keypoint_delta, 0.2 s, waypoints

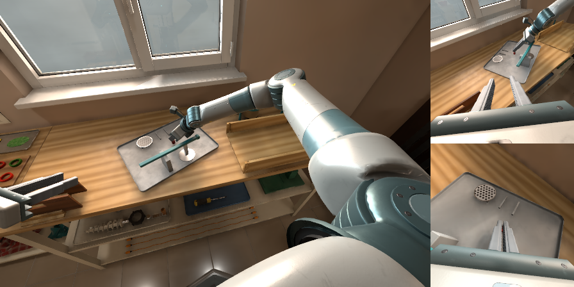R -215 632 630, -56 77 32, 50 0 87, 5. L -434 447 272, 23 58 79, 96 0 -28, 42. Base. Camera 674, 0 73 68, 100 0 0

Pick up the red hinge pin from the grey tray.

R501482499502499505497499496 L514501509506497499507497502 B500500500
